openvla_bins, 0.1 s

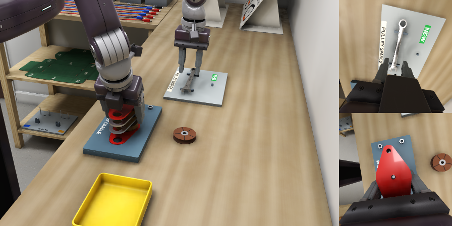R -107 2 876, 3 58 81, 98 16 -15, 68. L 60 -132 1091, -5 85 52, 98 15 -16, 38. Base. Camera 517, 4 -85 -52

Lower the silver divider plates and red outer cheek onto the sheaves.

127 129 128 127 131 130 156 128 128 128 128 128 128 102 128 128 128
